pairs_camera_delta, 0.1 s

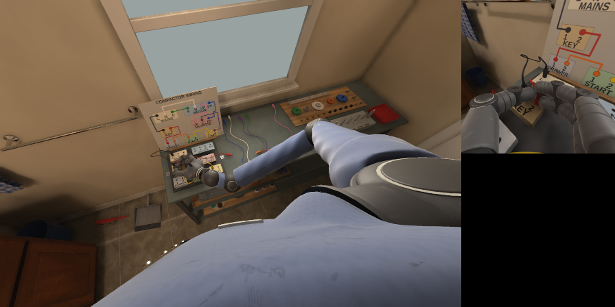R -281 49 918, -75 -24 62, 58 -70 43, 0, tips 0 -14 160, 15 3 159, -15 12 162. Base. Head -19 58. Camera 1733, 0 -52 -85

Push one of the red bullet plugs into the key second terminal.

position x=+1 y=+3 z=+1 rotation rx=-0.1 ry=+0.3 rz=-0.3 grip=+24 thumb thumb_x=+0 thumb_y=-13 thumb_z=+0 index index_x=+0 index_y=+21 index_z=+1 middle middle_x=+0 middle_y=+12 middle_z=-2 | base forward=+0 left=+0 turn_left=+0.0
